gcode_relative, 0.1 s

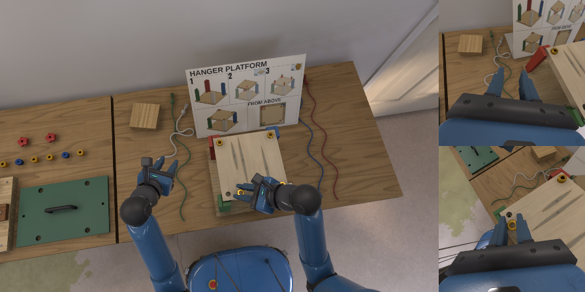R 409 -12 1075, 32 62 -71, 90 -44 1, 22. L 536 195 1074, 69 -33 -64, -43 -90 0, 34. Base. Camera 264 70 1940, 33 -5 -94, -16 -99 -1

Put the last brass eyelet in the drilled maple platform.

T1 G91 G1 X-0.3 Y0.5 Z-0.7 A0.0 B0.0 C0.0 S12.1
